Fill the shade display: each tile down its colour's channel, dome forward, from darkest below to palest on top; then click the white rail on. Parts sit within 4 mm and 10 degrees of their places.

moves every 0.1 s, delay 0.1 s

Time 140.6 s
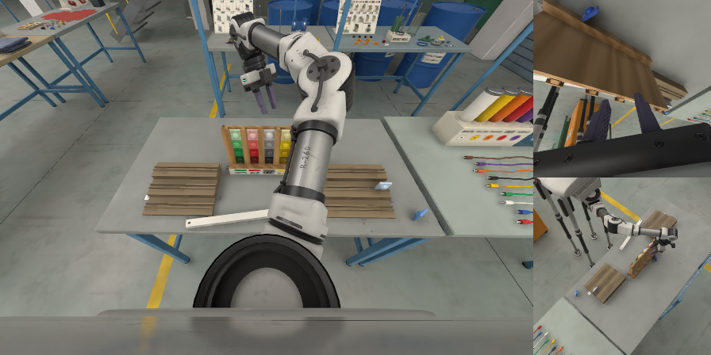C554 R496593385530588464577500563036e521541327 E500554

R486517505500519500500
R487519504500519500500
R488519504501518500500
R489520504501518500500
R491520503500519500500
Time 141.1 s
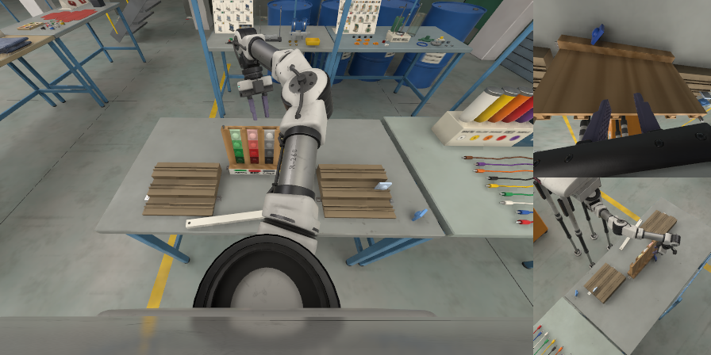C554 R489602388516588456594500533036e517550331 E500554

R491521503500519501500
R492521503500518501500
R493521503500518500500
R493521502500518500500
R493522502500519500500
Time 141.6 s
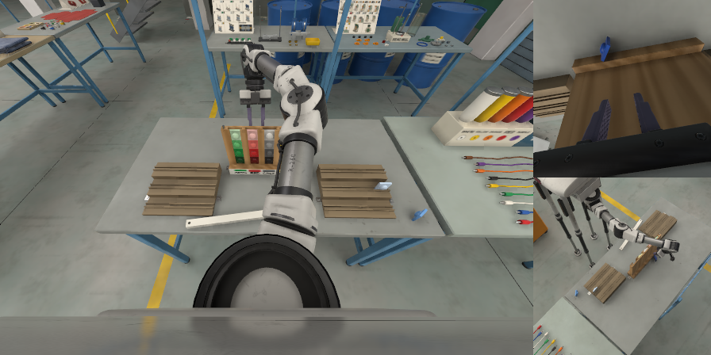C554 R485614389500588453600500499036e518557332 E500554

R495522502500519500500
R495522502500518500500
R495522502501518500500
R496522502501519500500
R497523502500518501500
